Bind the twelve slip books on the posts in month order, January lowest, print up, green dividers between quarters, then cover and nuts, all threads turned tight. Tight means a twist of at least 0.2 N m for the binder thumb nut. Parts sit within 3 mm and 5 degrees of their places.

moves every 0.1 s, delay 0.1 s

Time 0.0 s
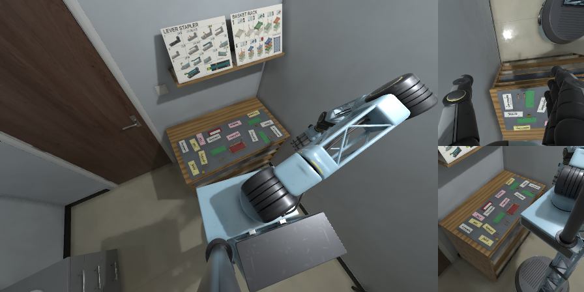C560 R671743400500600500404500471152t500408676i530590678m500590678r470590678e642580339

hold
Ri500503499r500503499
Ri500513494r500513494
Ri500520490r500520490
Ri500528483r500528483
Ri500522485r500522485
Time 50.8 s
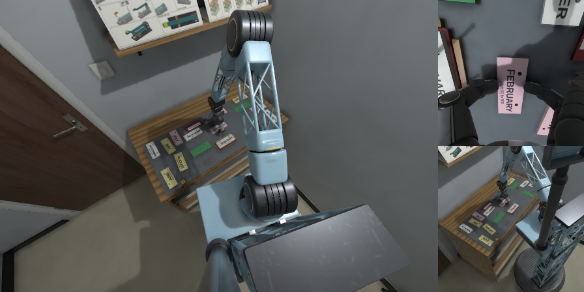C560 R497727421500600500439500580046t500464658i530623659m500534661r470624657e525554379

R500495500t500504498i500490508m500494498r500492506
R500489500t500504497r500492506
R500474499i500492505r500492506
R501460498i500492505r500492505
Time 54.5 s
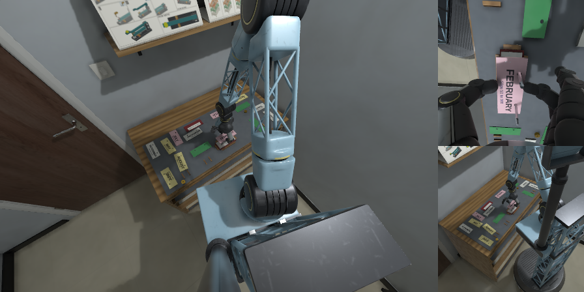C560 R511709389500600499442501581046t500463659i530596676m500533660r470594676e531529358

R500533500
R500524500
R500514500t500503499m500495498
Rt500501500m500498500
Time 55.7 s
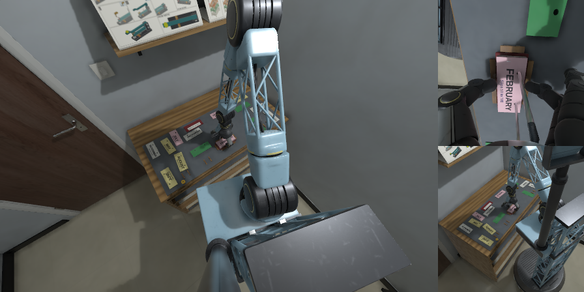C560 R511722389500600500442500581053t500461662i530612667m500538664r470613666e523540368

R501495499i500510492r500509493
R500489500
R499475502500502500500
R499461504500505500500r500501499
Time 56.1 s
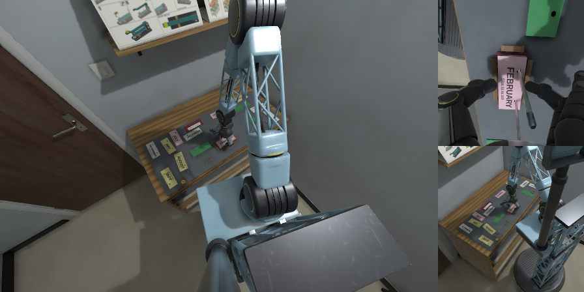C560 R511718389500600500442500581053t500461662i530623658m500538664r470624658e525538366

R499452511500514500500t500499500i500501499
R498451519500524500500
R497457528500534500500
R496465533499541500500e501488484
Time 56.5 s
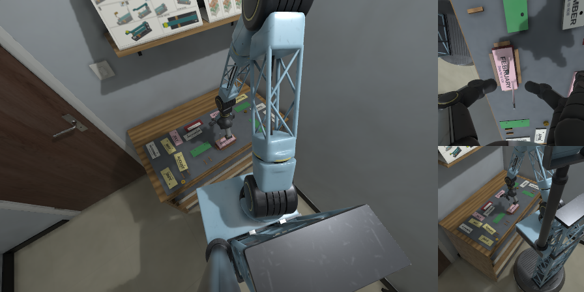C560 R510698395500600501465500594054t500461662i530624657m500538664r470624657e531525354

R496479536499546500500
R497492537500547500500
R496499537500546500500
R496500537501546500500
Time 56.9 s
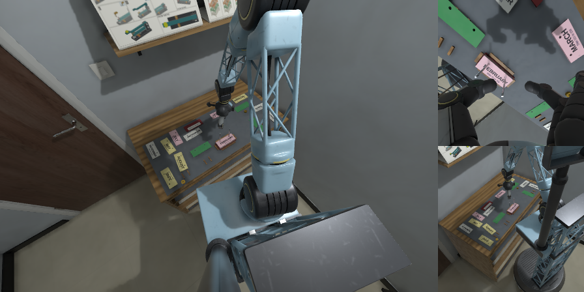C560 R508690412500600499540501592054t500460662i530624657m500538664r470625657e526525352

R497503537501546500500
R496505536501546500500
R496510536500546499500
R497514537501546499500
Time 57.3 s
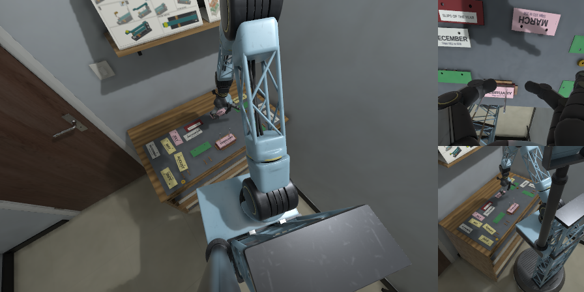C560 R507692426500600499585501552054t500460662i530624657m500538664r470625657e518530356

R497518537501547500500e476528520
R497519536501547500500e477530520
R497519536501546500500e475532519
R496518536501546499500e474533517
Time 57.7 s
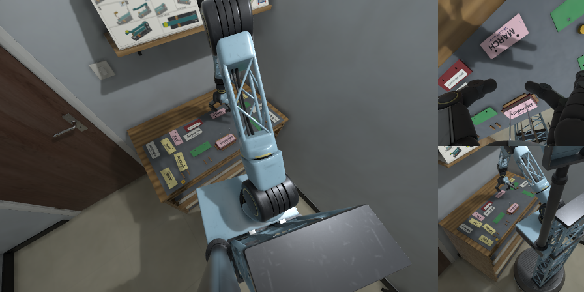C560 R505699442500600499599500485054t500460662i530624657m500538664r470625657e507542365

R496518535501545499500e475535516
R497518534501543500500
R498516528501535500500
R498512520501526500500
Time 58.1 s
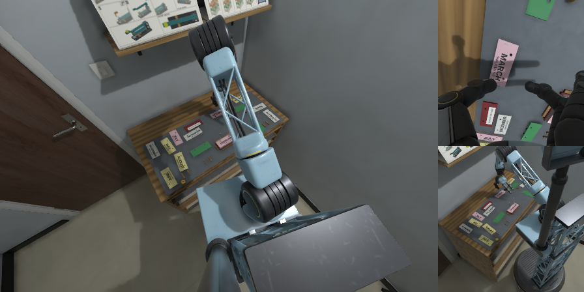C560 R504707456500600499569499428054t500460662i530624657m500538664r470625657e497557372

R499507511501515500500
R500503505501506500500
R500501501501502500500
hold
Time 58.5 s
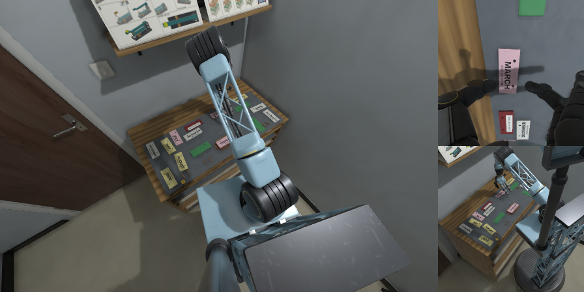C560 R503710461500600500553500415054t500460662i530624657m500538664r470625657e493564375

hold
hold
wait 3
R496514500
R492529500
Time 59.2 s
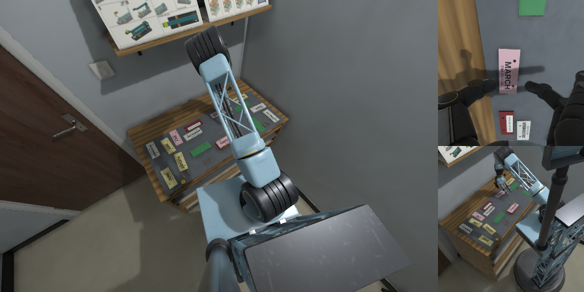C560 R503710461500600500553500415054t500460662i530624657m500538664r470625657e493564375

R492536500
R495530500
R498518499
R499509499t500502497m500498497
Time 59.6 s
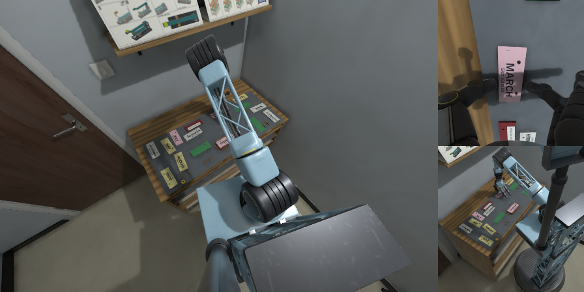C560 R500723461500600500553500415054t500460662i530624657m500538664r470625657e491573379

R499504500t500505496m500495496
R500503500m500495496
R500502500m500496498
Rt500502499m500496499
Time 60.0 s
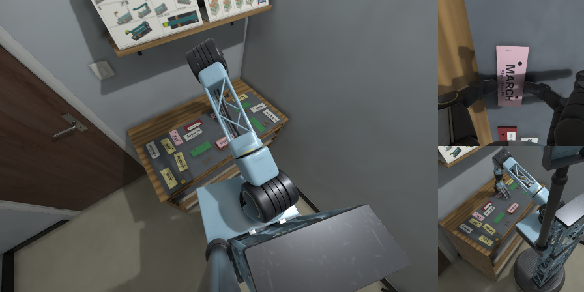C560 R500726461500600500553500415046t500464659i530624657m500533661r470625657e491575380

Rm500497500
Rt500502501
Rt500502501
Rt500502500
hold
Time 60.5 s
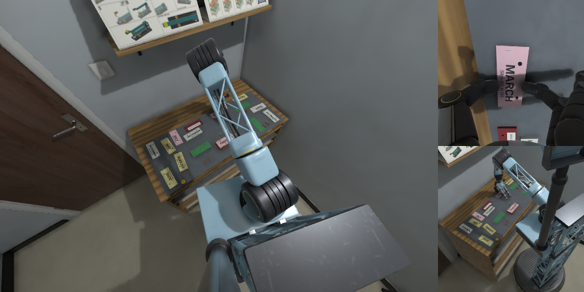C560 R500726461500600500553500415039t500467658i530624657m500530660r470625657e491575380

Rt500501500
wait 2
R500497500t500498500m500502500
R500492500t500495501m500506501
R500481500t500493504m500508504
R500473500m500506504
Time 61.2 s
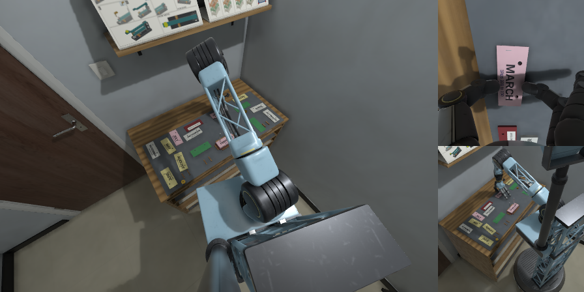C560 R500724461500600500553500415042t500466658i530624657m500531660r470625657e491574379

R500470500t500496503
R501473500
R501482500
R500492500
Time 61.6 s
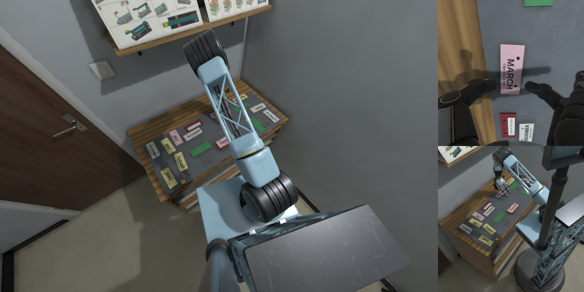C560 R500713461500600500553500415053t500461662i530624657m500537664r470625657e491566375

hold
R500500500
hold
hold
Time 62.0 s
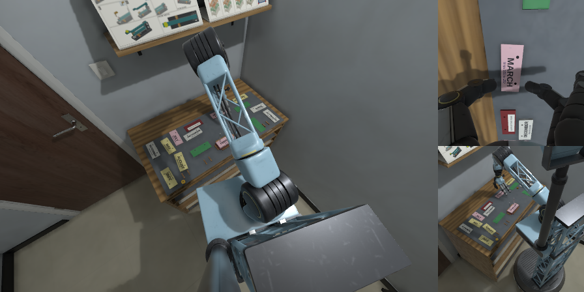C560 R500711461500600500553500415054t500460662i530624657m500538664r470625657e491565374

hold
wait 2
R500506500
R500513500
R500525500
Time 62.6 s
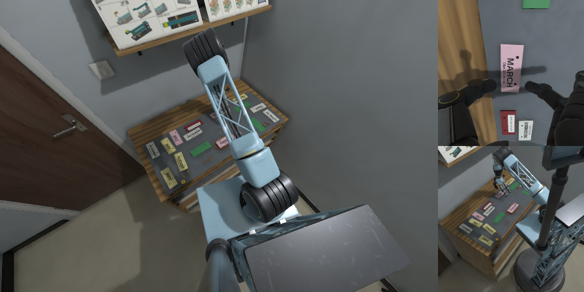C560 R500712461500600500553500415054t500460662i530624657m500538664r470625657e491566375

R500533500
R500529500
R500519500t500502497m500498497
R500509499t500506496m500495496
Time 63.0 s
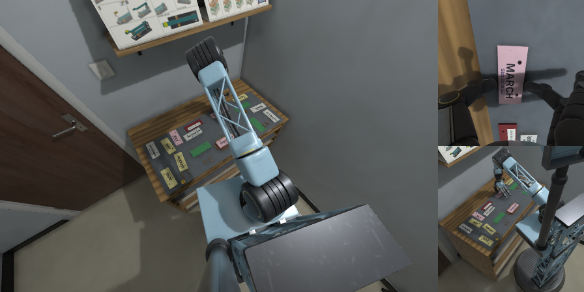C560 R500724461500600500553500415054t500460662i530624657m500537664r470625657e491573378

R500505500m500495496
Rm500495498
R500501500t500501499
Rt500501500m500497500
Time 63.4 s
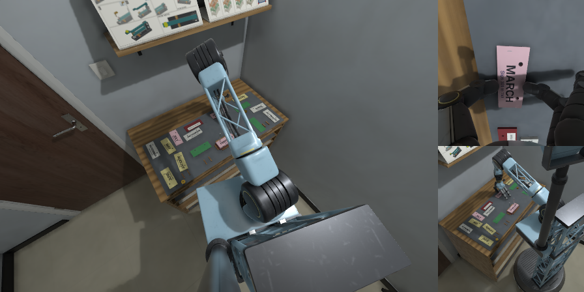C560 R500726461500600500553500415042t500466658i530624657m500532660r470625657e491575380

Rt500501500
Rt500502500
Rt500502500
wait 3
R500496500t500498500m500503500
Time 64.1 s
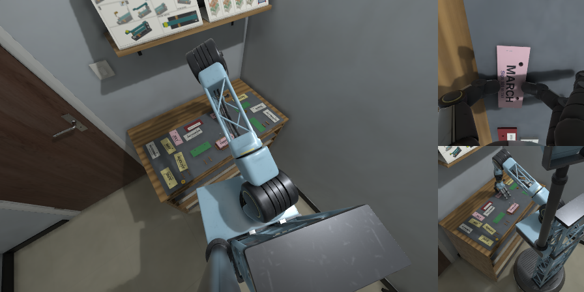C560 R500726461500600500553500415038t500468658i530624657m500529660r470625657e491575380

R500491500t500495502m500506502
R500480500t500494503m500508505
R500471500
R500468499
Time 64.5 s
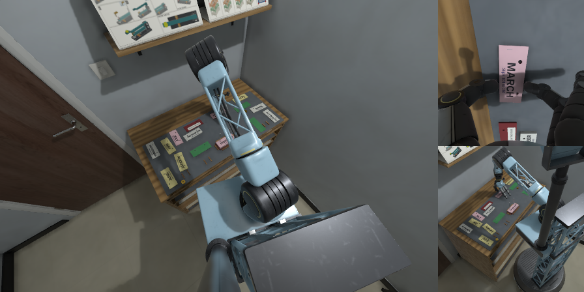C560 R500720461500600500553500415049t500464660i530624657m500536663r470625657e491572378

R500471500
R500482501
R500492500
R501498500
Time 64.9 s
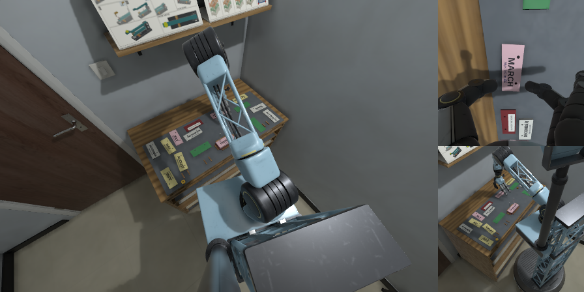C560 R500710461500600500553500415052t500462661i530624657m500538665r470625657e491565375

hold
hold
hold
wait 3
R500506499
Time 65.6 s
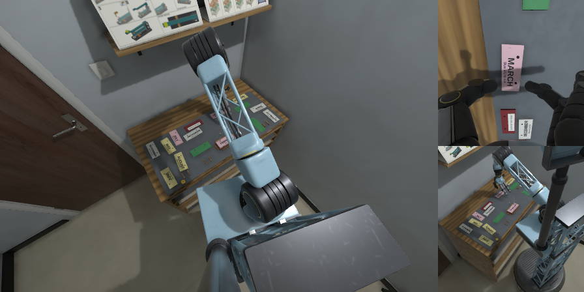C560 R500710461500600500553500415052t500462661i530624657m500538665r470625657e491565374

R501513499
R501526499
R500533500
R500529500
